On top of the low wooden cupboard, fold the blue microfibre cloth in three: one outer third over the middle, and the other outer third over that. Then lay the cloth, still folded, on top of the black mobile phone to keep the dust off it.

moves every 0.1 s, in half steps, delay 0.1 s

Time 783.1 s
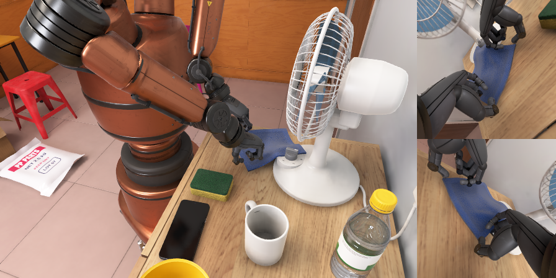C539 R518633387500600500591500541012t514522591i514557592m505536563r492534556e446532357 L512633418500600500406500534011t514477591i515443592m505464563r491466556e501515454

R502530503 L500530500
R500520500 L500520500
R498514501 L498512501
L498506501
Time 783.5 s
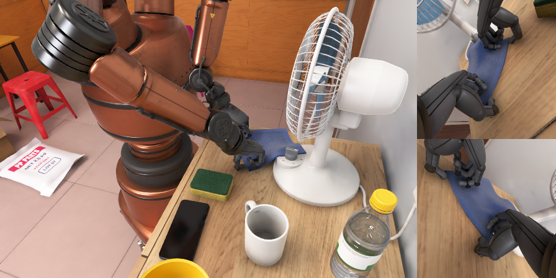C539 R519637388501600500591499541012t514522591i515556590m505536563r492534556e447536357 L512637418501600500406501535011t514477591i515444591m505464563r491466556e502520453

hold
Li499499501
Ri499501503 L498504501
Rt501505499i500497502 Lt500495500i500504501
hold
Rt500504500i500499502
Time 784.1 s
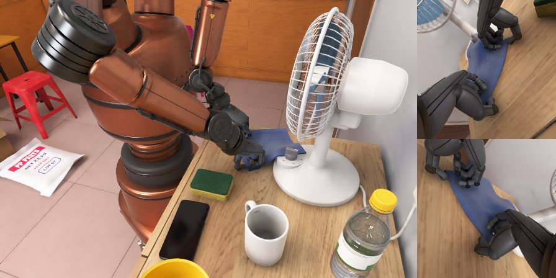C539 R519637388501600500591499541009t514524590i515555590m505536563r492534556e446536357 L513637418501600500406501535008t514475591i515445591m505464563r491466556e502520453

R494510499t500502500i500502501 Li500504501
Li500504501
Rt500502500 Lt500499500i500504501
Rt500498500i500500502 Lt500503500i500504501
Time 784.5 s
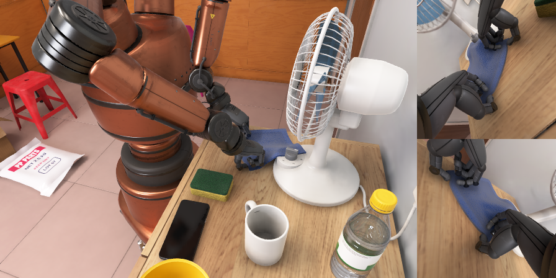C539 R519637388501600500591499541006t515528590i515555589m505536563r492534556e446537357 L513637418501600500406501535003t514472591i515450591m505464563r491466556e502520454

Rt500500499i500498501m500500498r500500498 Lt500500499i500501500m500500499
Rt500503498i500495500m500500497 Lt501497498i501503499m500500498r500500498
Rr500500497 Lt501493497i501505498m500500497
R496506498t501504498m500500497 Li501505498m500500497r500500497
R496496498i500497500m500500497r500500498e500496500 L498494501t500495498m500500497
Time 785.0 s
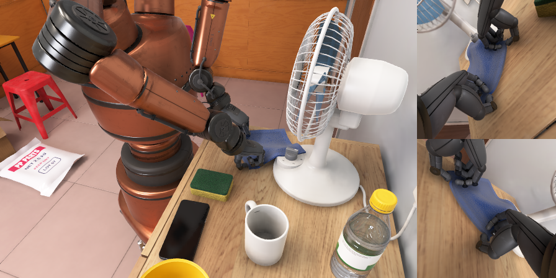C539 R519637388501600500591499541003t515529589i515553589m505536560r492534553e447537357 L513638418501600500406501535000t515469589i516453590m505464560r491466554e502520454

R496486498i500497500r500500498e493492498 L498486501i500504499m500500497r500500498
R489480498498502501500t500502500i500496500m500500497r500500498 L491480502498502501500r500500498
R480480503500504500500t500502500r500500498 L482480503498504501500t500496499m500500497r500500498
R467484502500506500500t500503500i500497500m500500497r500500498 L475486503500506500500i501504499r500500498
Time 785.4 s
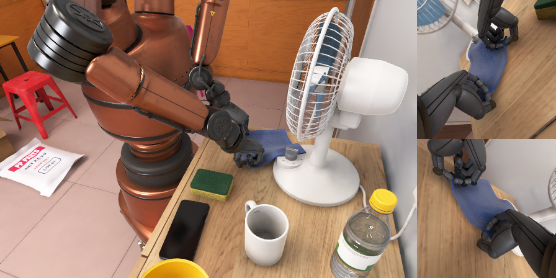C539 R518635388500600500591500540000t515532588i515550589m505536557r492534551e444536356 L512635418500600500406500535000t515468589i516454590m505464557r491466552e502518454

R458492504500508500500t500503500i500497500r500500498 L468494507502508499500m500500497r500500498e500500500
R448498504500510500500t500503500i501496499m500501498r500501498 L460496507500510500500t501495498i501505498r500499498e510506507
R439500505500512500500t500503499i501495498e422524498 L453498507500512500500m500499498r500499498e504508502
R439498508500514500500t500503499i501497499m500501499r500501499e427516502 L452500509500512500500t500494498r500499498
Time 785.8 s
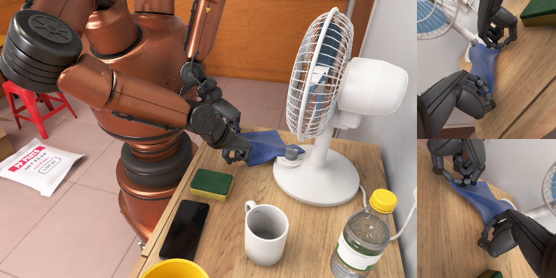C539 R508633389500600500594500534000t515535588i516546589m505537553r492534549e426541355 L504633420500600500409500542000t515468590i516455591m505463554r491465549e503517454

R442498506500512500500t499501503i499498503m500499509r500499507e435510503 L453502507500512500500m500499499e499510496
R464500505t499501503e462504503 L471502504t500495498i501505498r500499499e503510500
R488502501500502500500t500502502i500497501 L492500503r500499499e505504504
Rt500501499 Lt501496498e505498504
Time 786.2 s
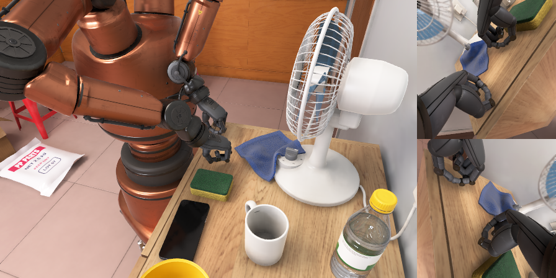C539 R498632390500600500596500528000t515535590i516545592m505536560r492534553e417542355 L496633421500600500412500548000t515466589i516457590m505462553r491465547e502519454

R501500502t501504497i501495497m500501499r500500499 Li500504498
Rt501503498i501496498m500500498r500500498
Rt500503499m500500497r500500497 Lt500495498
Li501504498
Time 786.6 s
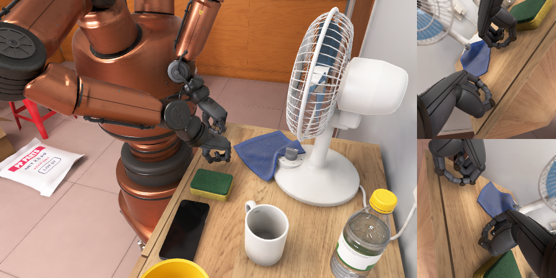C539 R498633390500600500596500527000t515535590i516544592m505536560r492534554e417542356 L496633421500600500412500548000t515466589i516457590m505462553r491464547e503519454

R500496500t500500499i500499499r500500499 L504486499500494500500t500500501i500500501m500500501r500500501
R497490500500502500500t500494500i499506499m500500501r500500501 L510466497500488500500t499515506i498485506m500500502r500501504
R494484499500504500500t500488501i498511499m500500502r500500503 L522448493500480500500t498528508i497473507m500501507r500501506
R493480498500506500500t500488501i499511500r500500503 L539436489500476500500t498529506i497470506m500500506r500500506
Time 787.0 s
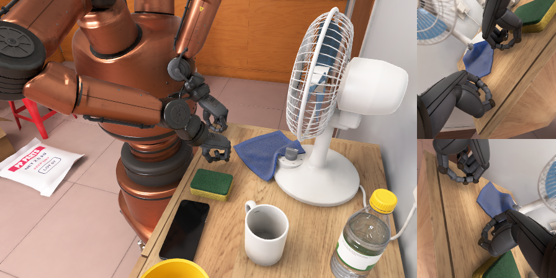C539 R498632390500600500596500527000t514534590i516545592m505536559r492534552e417542355 L497630420500600500410500544000t514468592i516454593m505462554r491464548e503516455

R492476496500506500500m500500502 L561440482500474500500t499518502i498481502m500500505r500501504
R489474496500506500500t500496499m500500502 L584458475500474500500t499508500m500500504r500501503
R489474496500506500500 L596476471500474500500t500503500
R488476491500506500500 L600486471500472500500i500499500r500501501
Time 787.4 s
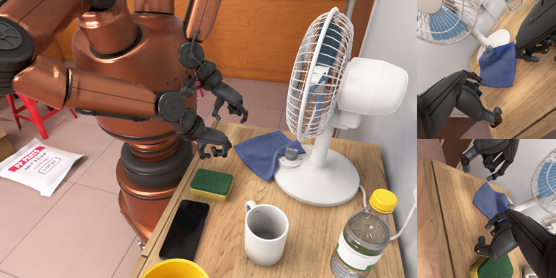C539 R496627389500600500597500522011t514522591i515556592m505536562r492534555e413539355 L510618416500600500403500526039t513496598i513425598m505463561r491465554e506507460

R486478491 L596496471500474500500
R486482491500504500500 L587502473500474500500
R488486491500504500500 L569508479500478500500
R491490492500504500500 L549512486500484500500
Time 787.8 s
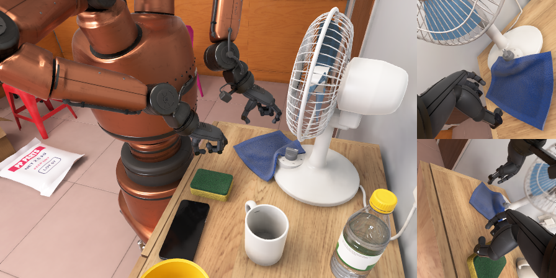C539 R493622387500600500598500519012t514522590i515556592m505536562r492534555e410534356 L531617410500600500400500506040t513497598i513425598m505463562r491466555e509511462

R495494496 L527510493500490500500
L509504496
hold
L500498500
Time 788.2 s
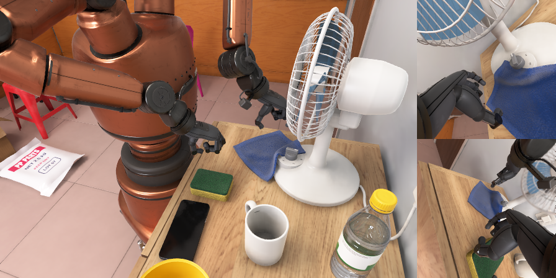C539 R492621386500600500599500517012t514522590i515556592m505536562r492534555e408533356 L538619408499600500400499497040t513497598i513425598m505463562r491466555e510516461

hold
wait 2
Lt500502502i501497503m500500506r500500502
Lt500506505i502492505m499495521r500502514
Lt501510506i504489506m498475538r499486538
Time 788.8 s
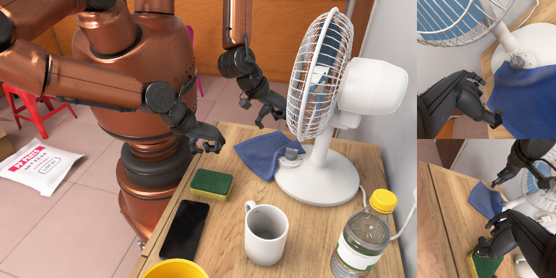C539 R492621386500600500599500517012t514522590i515556592m505536562r492534555e408533356 L538619408500600500400500497043t513498599i513422600m505464566r491467557e510516461

Lt502510503i504491503m499454535r498459544
Lt500507500i502498501m501457520r498445530
Li501499500m499475505r499462510
Lm499486500r500482499
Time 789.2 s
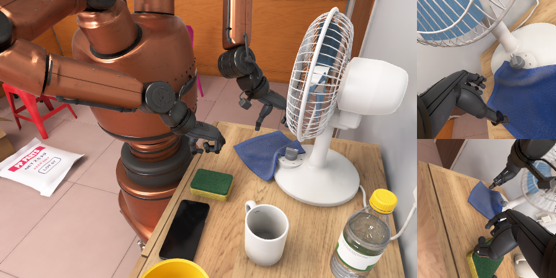C539 R492621386500600500599500517012t514522590i515556592m505536562r492534555e408533356 L538619408500600500400500497080t513509603i517412605m504418605r489419604e510516461

Lt499501500r500491498
Lt500497501i501503501m500502500r500498499
L500508500t500489502i500512501m500511500r500504500
L499520498i500512501r500510500
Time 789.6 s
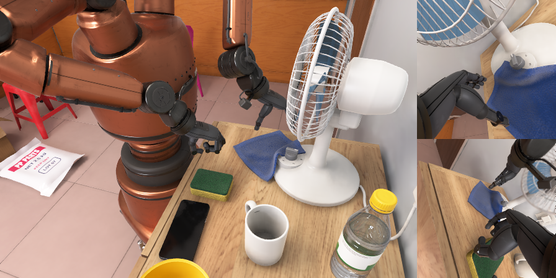C539 R492621386500600500599500517012t514522590i515556592m505536562r492534555e408533356 L538619408500600500400500497080t513509603i518413605m503415606r489414602e510516461

L499536498i500505500m500504500r500505500
L499546498t500499500r500505500
L499544498t500491501i500504501m500503500r500502500
L500538500t500499500i500501500m500501500
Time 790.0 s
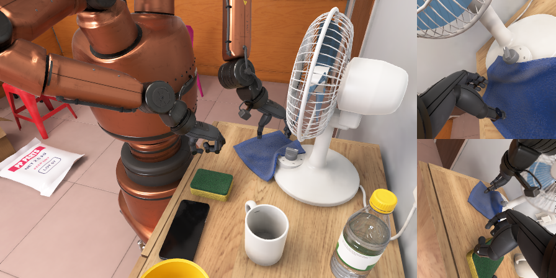C539 R492621386500600500599500517012t514522590i515556592m505536562r492534555e408533356 L538627407499600500400499497066t513500605i517421606m503422606r489422602e509522459

L500528500t500488500i500507500m500504499
L500520500t500502500i500498500m500501500
L500510500t500503500i500499500m500499500
Lt500505499
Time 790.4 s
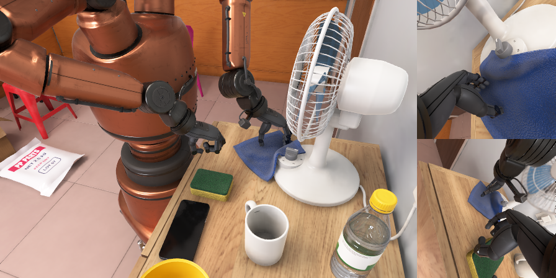C539 R492621386500600500599500517012t514522590i515556592m505536562r492534555e408533356 L538633407500600500400500497057t513494605i517425606m503425605r489423602e508528458

Lt500504499i500498499m500499500
Lt500497500i500501500m500502500r500506500
Lt500488500i500506500m500506500r500507500
L500502500t501478498i500512500m500509499
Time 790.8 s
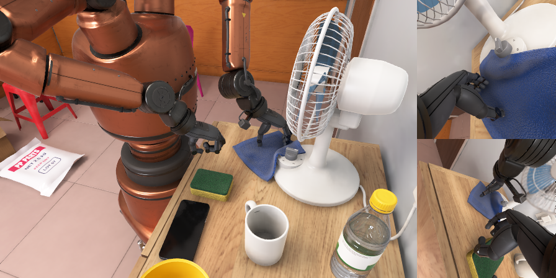C539 R492621386500600500599500517012t514522590i515556592m505536562r492534555e408533356 L538633407500600500400500497059t513496605i517424606m503425605r490426602e508528458

L500504500t502469494i500517498m500511498r500504500
Lt502472492i500518497m500513498r500507500
Lt502478492i500518496m500515498r500512500
Lt501487495i500514497m500513499r500513500
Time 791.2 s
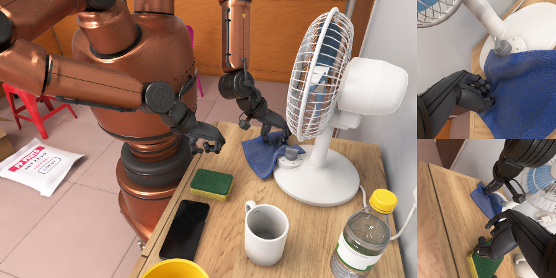C539 R492621386500600500599500517012t514522590i515556592m505536562r492534555e408533356 L538634407500600500400500497006t515462598i517445603m503441603r490435602e508529458

Lt501491497i500511497m500511499r500511500
Lt501490496i499511497m500508499r500508500
Lt501489495i499512496m500507499r500506500
Lt501487494i499514496m500507498r500506500
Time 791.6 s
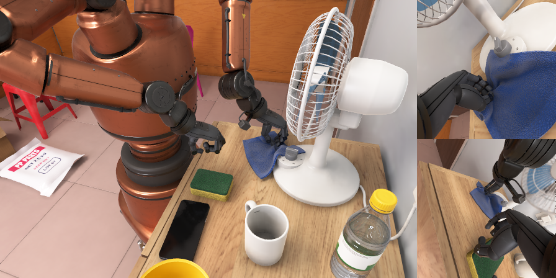C539 R492621386500600500599500517012t514522590i515556592m505536562r492534555e408533356 L538634407500600500400500497001t515461599i517447604m503449603r489446602e508529458

Lm501507498
Lt501486493i500515495m501508498r500504500
Lt502485493
L498502501t502484492i500516494m500508497r500503500
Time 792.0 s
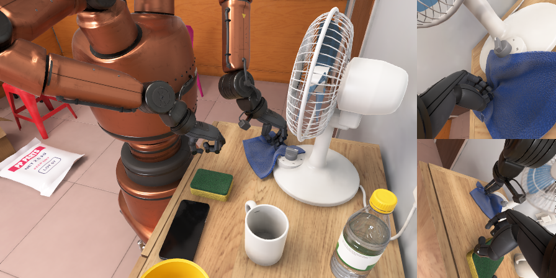C539 R492621386500600500599500517012t514522590i515556592m505536562r492534555e408533356 L538634407500600500400500497000t515462600i517448605m504451604r489452603e508529458

Lm500509497
Lt501483492i499517494r500502500
L500500500t501483491
Lt502482491i500517493m500509496r500502500
L498500501t502481490i500518493m500510496
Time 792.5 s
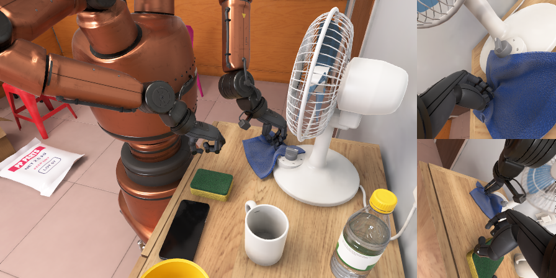C539 R492621386500600500599500517012t514522590i515556592m505536562r492534555e408533356 L538634407500600500400500497000t514462601i516449605m503452605r489455603e508529458

hold
Lm501510496r500501500
Lt503480489i502519492r500502500
hold
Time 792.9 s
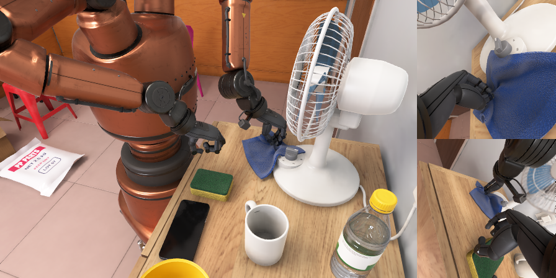C539 R492621386500600500599500517012t514522590i515556592m505536562r492534555e408533356 L538633407500600500400500497000t514462601i516449605m502453605r489457603e508529458

Lm502510495
L500498500
L500492500t500478489i495517493
L500484503
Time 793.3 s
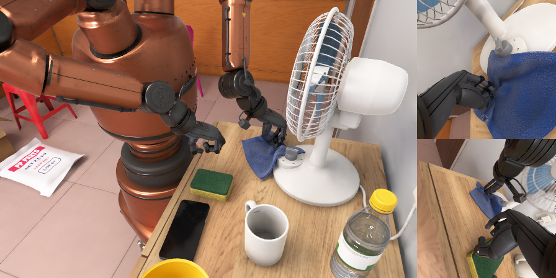C539 R492621386500600500599500517012t514522590i515556592m505536562r492534555e408533356 L538633407499600500400499497000t517463602i523452605m504454605r489458603e508528458

L499478506t500478488i494516493
L500478510t502486492i495510495m500506498r500502500
L500480513
L499484516t503489493i497510495
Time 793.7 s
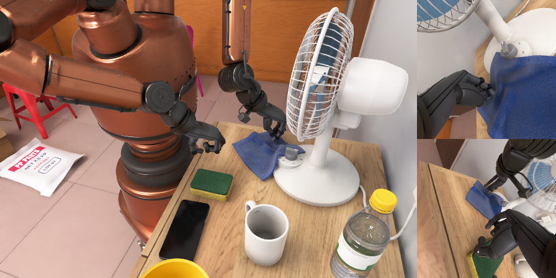C539 R492621386500600500599500517012t514522590i515556592m505536562r492534555e408533356 L538629409500600500400500497000t513452598i519459603m504458603r489459603e509524459

L500490517t503488493m500507497
L500494517i499511495r500498499
L499498516
L498500514t504489493
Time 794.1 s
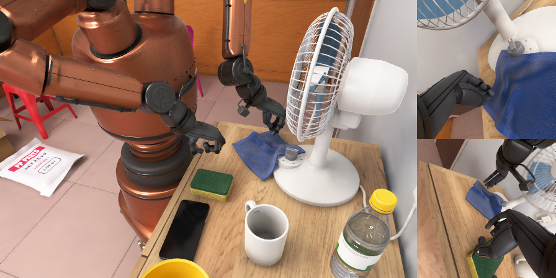C539 R492621386500600500599500517012t514522590i515556592m505536562r492534555e408533356 L538627412500600500400500497000t512452598i518459603m503459604r489459602e510520460

L500500513t502496497i499506498m500504498
L500498510t500504501i499501501m500502500
Lt499511504i500497503m500500501
Lt499511503i500497502m500499501
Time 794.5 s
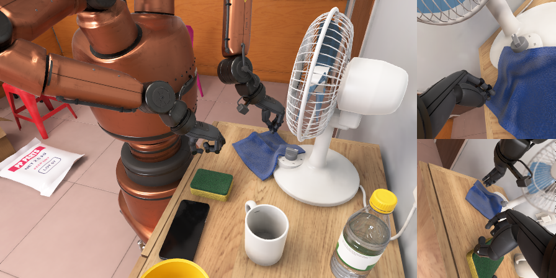C539 R492621386500600500599500517012t514522590i515556592m505536562r492534555e408533356 L537627415499600500400499497000t512454598i519458604m503459604r489458602e511519461

Li501497501
Lt499510503i501494501m500499500
Lt498520505i501482503m500504492r501504497
Lt496535505i500470502m501508477r503513482
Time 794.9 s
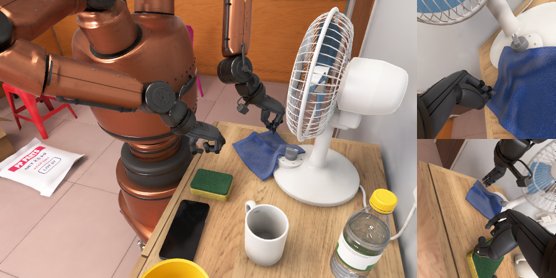C539 R492621386500600500599500517012t514522590i515556592m505536562r492534555e408533356 L537627415500600500400500497000t512458599i520456606m503461604r489458602e511519461

Lt496542504i498462499m502504466r502511467
Lt496538498i497471497m501499470r501504462
Lt501524497i497481496r500496473
Lt502512498i496490497m500498494
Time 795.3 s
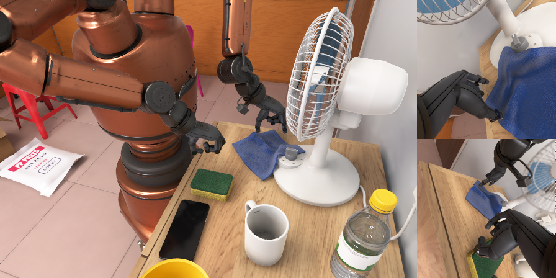C539 R492621386500600500599500517012t514522590i515556592m505536562r492534555e408533356 L537627415500600500400500497052t509506603i517417606m505465566r492468560e511519461

Lt501505499m500499497
Lt500501500i498499499
L500498503500506500500t501493500i498509498
L501498504500518500500t503485496i499511495
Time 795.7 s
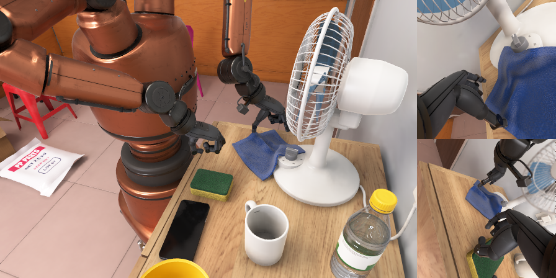C539 R492621386500600500599500517012t514522590i515556592m505536562r492534555e408533356 L537627415499600500400499498058t510510602i514414605m505464563r492466556e511519461

L502498506500528500500t502482488i499514487m500500499
L502498509500534500500t502486489i500511488
L503496510500538500500t502489492i500510492
L501496512500538500500t502490498i501510498
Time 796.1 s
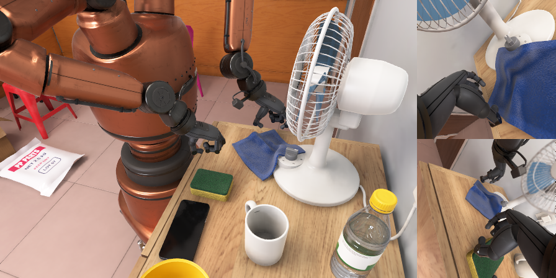C539 R492621386500600500599500517012t514522590i515556592m505536562r492534555e408533356 L538627416500600500403500524028t513489591i513433592m505464562r492466556e513515465

L501496512500538500500t501492499i501505500
L501496512500538500500i501505500
L503496510500538500500t500498499i500502499r500500499
L503498510500538500500t500494498i501508497m500500498r500500497
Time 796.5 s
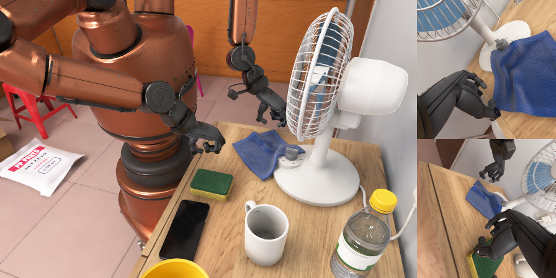C539 R492621386500600500599500517012t514522590i515556592m505536562r492534555e408533356 L538626418500600500412500547017t514481591i514440592m505464562r492466556e516513469

L504498512500538500500t500501500i500501500m500499500r499500500
L502500513500538500500t500496499i501507499m500500499r500500499
L501502512500538500500t500502501i499497502m500500501r500500501
L502506509500538500500e530518550
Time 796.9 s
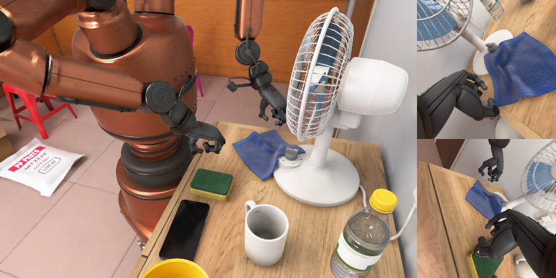C539 R492621386500600500599500517012t514522590i515556592m505536562r492534555e408533356 L539626421500600500432499573011t514478590i515445591m505463561r492466555e522513479

L502508506500538500500i499496501e533528558
L502510503500538500500e528532551
L501510502500538500500e522528546
L501512502500538500500e518532541
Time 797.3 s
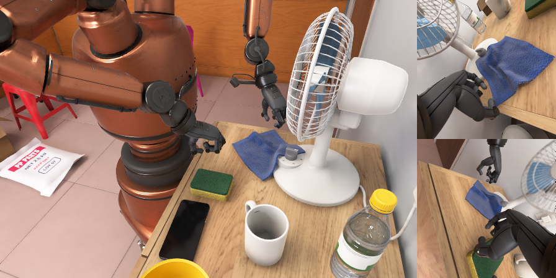C539 R492621386500600500599500517012t514522590i515556592m505536562r492534555e408533356 L539628422500600501453499588015t514480591i514441592m505463562r492466555e527517488

L500510500500536500500e513528530
L500508500500536500500e509522526
L500506500500532500500e505516514
L500504500500526500500
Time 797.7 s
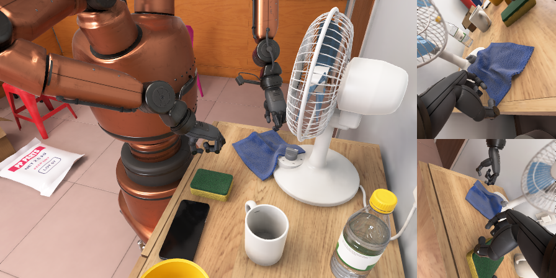C539 R492621386500600500599500517012t514522590i515556592m505536562r492534555e408533356 L539630422500600500478500598015t514480591i514441592m505463562r492466555e530523495

L498502501500516500500
hold
hold
L496510501
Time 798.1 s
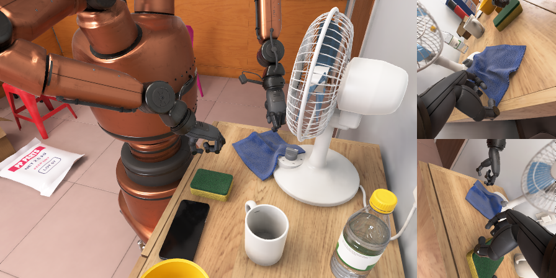C539 R492621386500600500599500517012t514522590i515556592m505536562r492534555e408533356 L539630422500600500488500599015t514480591i514441592m505463562r492466555e531524495

L492522499
L492530496
L495530496
L497522500
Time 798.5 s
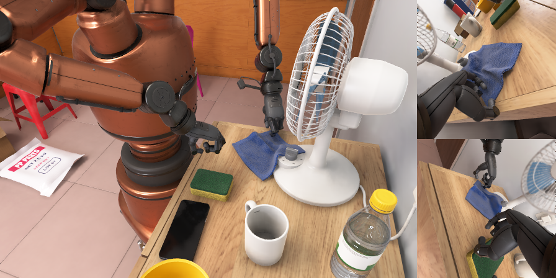C539 R492621386500600500599500517012t514522590i515556592m505536562r492534555e408533356 L537636421500600500488500599015t514480591i514441592m505463562r492466555e530530495

L498514501
L500508500
hold
hold
